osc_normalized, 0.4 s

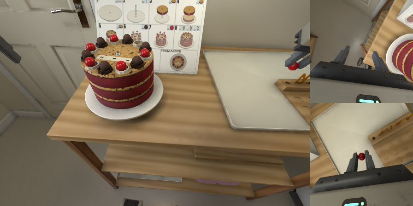R 512 -355 139, 46 -11 -88, -23 -97 1, 21. L 372 421 182, 25 7 -97, 26 -97 0, 68. Base. Camera 118 9 355, 66 8 -74, 11 -99 0

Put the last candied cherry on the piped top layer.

[0.001, 0.743, 0.152, 0.000, 0.009, 0.349, 0.65, 0.000, 0.000, 0.000, 0.000, 0.000, 0.000, -0.24, 0.000, 0.000, 0.000]
